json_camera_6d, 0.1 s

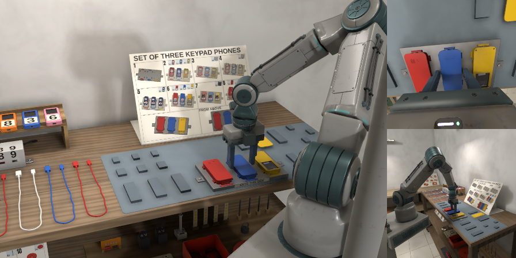R 141 96 1342, -1 89 45, 93 -15 32, 57. Base. Camera 716, 2 -90 -44
{"arm": {"position": [0.141, 0.096, 1.342], "rotation": [-0.359, -0.427, 0.830, 0.933, -0.153, 0.324], "gripper": 0.057}, "base": [0.000, 0.000, 0.000]}

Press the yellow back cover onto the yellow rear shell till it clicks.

{"arm": {"position": [0.142, 0.086, 1.338], "rotation": [-0.358, -0.427, 0.830, 0.934, -0.153, 0.324], "gripper": 0.057}, "base": [0.000, 0.000, 0.000]}
